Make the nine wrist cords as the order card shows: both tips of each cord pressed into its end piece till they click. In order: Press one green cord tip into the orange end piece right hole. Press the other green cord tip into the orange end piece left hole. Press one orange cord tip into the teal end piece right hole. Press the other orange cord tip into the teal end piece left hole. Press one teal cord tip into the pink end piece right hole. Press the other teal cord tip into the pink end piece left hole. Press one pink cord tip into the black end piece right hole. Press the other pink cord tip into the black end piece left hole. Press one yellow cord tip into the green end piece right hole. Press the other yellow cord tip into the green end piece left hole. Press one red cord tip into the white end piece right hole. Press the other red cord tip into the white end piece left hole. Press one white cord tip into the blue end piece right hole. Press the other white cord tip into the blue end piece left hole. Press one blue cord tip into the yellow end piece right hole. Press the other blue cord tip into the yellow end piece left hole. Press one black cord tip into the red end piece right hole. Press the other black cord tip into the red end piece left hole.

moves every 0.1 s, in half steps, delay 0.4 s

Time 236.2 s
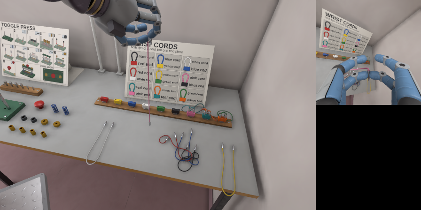C542 R498540363558554561579446473018t518489642i518523646m482509631r482491631e396504259

R455500453535524526500
R461502462523514516500
R471502471513506506500
R480502479
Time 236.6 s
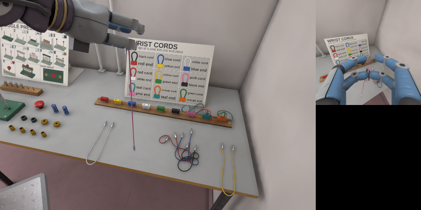C542 R487540352560547565577488437018t518489642i518523646m482509631r482491631e384509247

R490500490
hold
hold
hold
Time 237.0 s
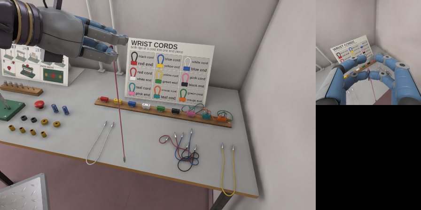C542 R480540345562543566571505430018t518489642i518523646m482509631r482491631e374514238

hold
R502512502502502498500
R507528507
R515554516503500495500
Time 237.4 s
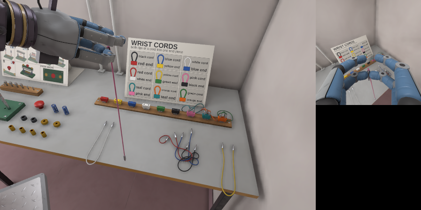C542 R479540344562543566571505430018t518489642i518523646m482509631r482491631e373515236

R525572526505500491500
R541574540506500489500
R553564552508502488500
R566556564509502490500
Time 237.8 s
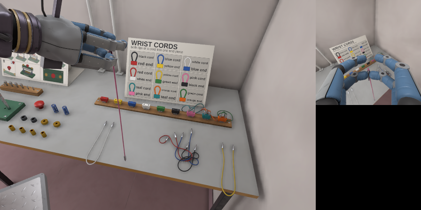C542 R480543345563541566571505429018t518489642i518523646m482509631r482491631e373515236

R574548575505500493500
R583542583505500493500
R588538584508500488500
R588536584514500485500
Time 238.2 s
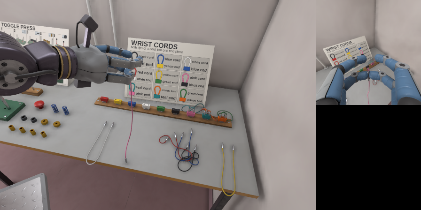C542 R489557354566534567571503429018t518489642i518523646m482508631r482491631e382510245

R588534586515500483500
R588534586517500481500
R590534588519500479500
R590534586521500478500
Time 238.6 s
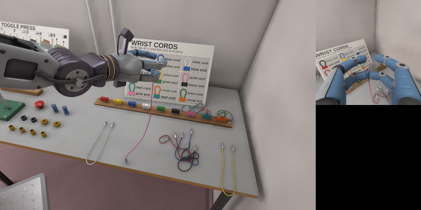C542 R506565370568527569571502429018t518489642i518523646m482508631r482491631e403503265

R590534588522500476500
R588538586524500474500
R586548585526500473500
R566570564521500478500
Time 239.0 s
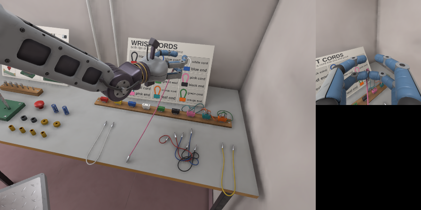C542 R524572388570509571571501430018t518489642i518523646m482508631r482491631e425506288

R534600535514500485500
R510616510505500493500
R500626502498500502500
R498626498493498507500
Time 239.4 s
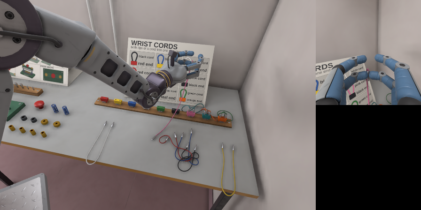C542 R541580405570486570571501430018t518489642i518523646m482508631r482491631e448519311

R491628497488498512500
R477612494486498513500
R454584490486496513500
R449556486488496512500
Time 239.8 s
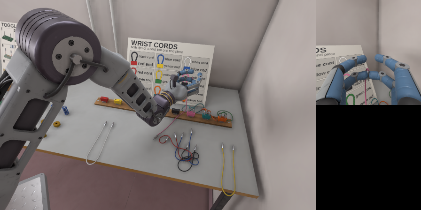C542 R544603408569483570571500430018t518489642i518523646m482508631r482491631e462534325

R462534490491496510500
R479518495495498505500
hold
hold
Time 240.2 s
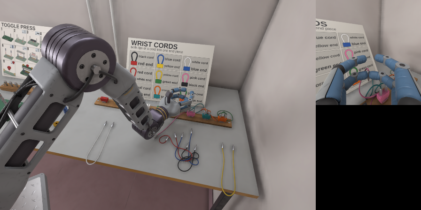C542 R537624406568495573573500432018t518489642i518523646m482508631r482491631e467543331

R500500500
hold
hold
hold
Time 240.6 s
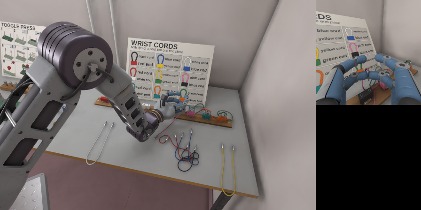C542 R534628406568500574574500432018t518489642i518523646m482508631r482491631e465542331

hold
hold
hold
R499512496
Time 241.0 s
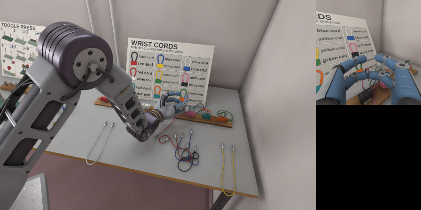C542 R533628406568500574574500432018t518489642i518523646m482508631r482491631e465542331

R499524492
R499530492
R497524496500502500500
R500520500
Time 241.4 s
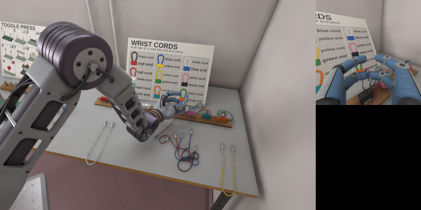C542 R533628405568500574574500432018t518489642i518523646m482508631r482491631e465542331

R500516500
R500516500
R500512500
R500510500
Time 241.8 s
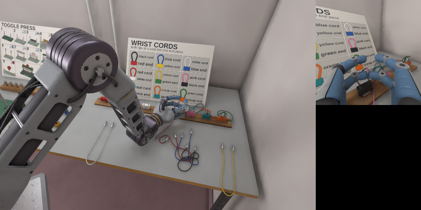C542 R533633404568500573573500432018t518489642i518523646m482508631r482491631e467545333

hold
hold
R500514498
R500520498
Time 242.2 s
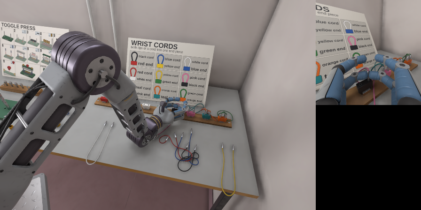C542 R533635404568499573573500432018t518489642i518523646m482508631r482491631e468547334

R500524498
R500524498
hold
R500516500
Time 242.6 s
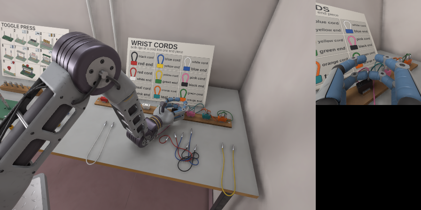C542 R533636404568499573573500432018t518489642i518523646m482508631r482491631e468548334

hold
hold
R500508498i500501500m500482488r500518488
R500502498i500499500m500499500r500501500
R500500498t500499500i500501500m500500501r500500501
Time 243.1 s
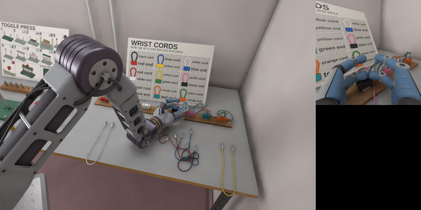C542 R533637405568499573573500432018t518489642i518523646m482508631r482491631e469549335

Rm500501500r500499500
R500500500t500498500i500502501
Rt500498499i500504501m500502499r500499499
R498500498t500496497i500510501m500507499r500494499
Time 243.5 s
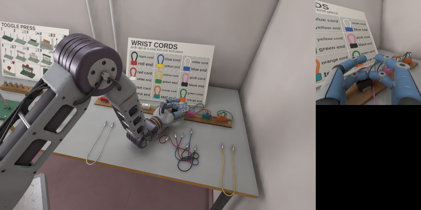C542 R533637404568500573573500432018t518489642i518523646m482508631r482491632e469549335

R495498497t500496494i500517501m500509500r500491499
R488496488t500495493i500518501m500507500
R480492479t500496493i500515500r500497500
R480490475498500500500t500498495
R480486479496500503500t500500497i500504499
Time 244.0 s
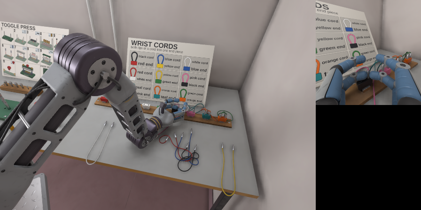C542 R533637404568500573573500432024t518487641i518527647m482511631r482489631e469548335

R480474477493500507500
R476464476490500510500i500499500
R478450475481500518500
R483448483474500525500i500498500
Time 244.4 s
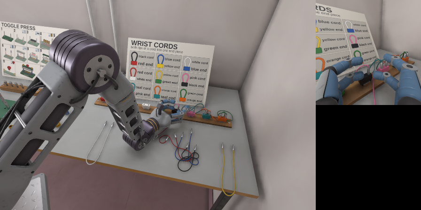C542 R530636401568500573573500432047t518482632i518545647m482518631r482482631e467546333

R487438486470500527500i500497499
R490442488470500525500i500497497
R488440488470500525500i500497497
R487444486470500525500i500498496
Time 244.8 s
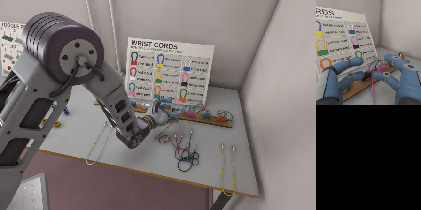C542 R525630396568511573573500432047t518482631i518546647m482518631r482483631e461534326

R482448481470500527500i500498496
R477456473468500528500i500497496
R468468467465500532500i500497496
R463478464462500537500i500497496
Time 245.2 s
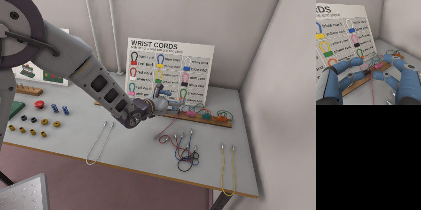C542 R523619393564537568573499432043t518482631i518542645m482518631r482483631e446518311

R463490462462500537500i500498496
R467498459463500533500i500498496
R465506461461500535500i500498496
R465510461460500537500i500498496
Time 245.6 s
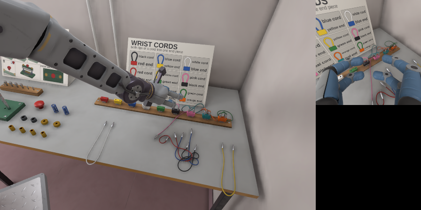C542 R518610388554562557573498432040t518482631i518538640m482518631r482483631e435510300

R465512463456500540500i500498497
R467512463454498542500i500497497
R470512469456500542500i500497498
R475512472462500537500
